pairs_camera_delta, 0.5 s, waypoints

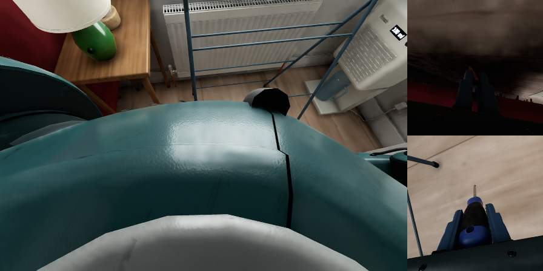R 388 120 717, 44 16 89, 6 98 -21, 33. L -507 189 786, -74 -1 67, -32 88 -34, 9. Base. Head 18 69. Camera 918, 0 -36 -93

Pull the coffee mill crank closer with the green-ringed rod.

R: rotation rx=+0.0 ry=+0.0 rz=+0.0 grip=-33 | L: position x=+3 y=-139 z=+73 rotation rx=+9.6 ry=+2.5 rz=+7.8 grip=-9 | base forward=+0 left=-2 turn_left=+0.0
